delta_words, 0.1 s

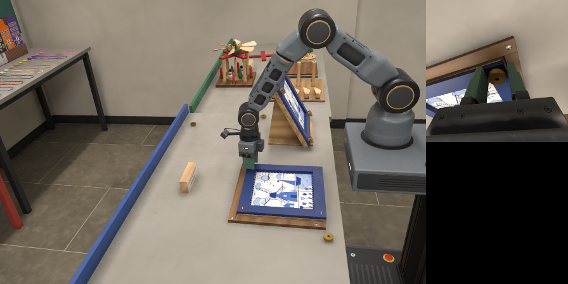R 71 730 1105, 0 100 0, 37 0 93, 35. Base. Camera 775, -4 50 87, 100 9 0

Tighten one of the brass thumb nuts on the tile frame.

R right 0 B500500500
